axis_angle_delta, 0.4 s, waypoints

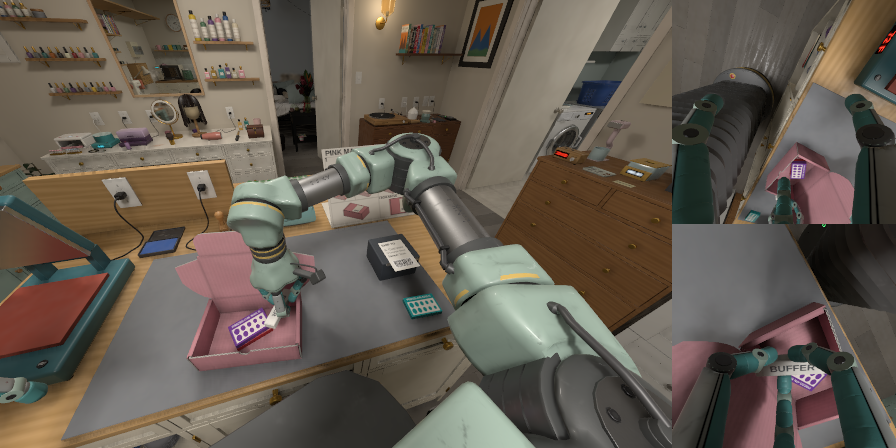R 403 -89 981, -3 -3 -100, -18 98 -2, 23, tips 0 -17 144, 15 5 144, -22 13 147. L 333 292 1108, 0 0 -100, 77 64 0, 142, tips 0 82 147, 71 -41 147, -71 -41 147. Base. Head -30 37. Camera 101 -42 1412, 69 -40 -60, -50 -87 0

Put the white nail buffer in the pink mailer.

right position: 3.7 6.9 -3.4; rotation: 0.14 -0.04 -0.99 3.0; gripper: 0.8; thumb: 0.0 0.3 -0.1; index: -0.5 0.3 -0.2; middle: 1.2 -0.9 -0.5
left position: 0.0 0.1 0.0; rotation: -0.53 -0.84 -0.05 0.1; thumb: 0.0 0.0 0.0; index: 0.0 0.0 0.0; middle: 0.0 0.0 0.0
base: 0.0 0.0 0.0
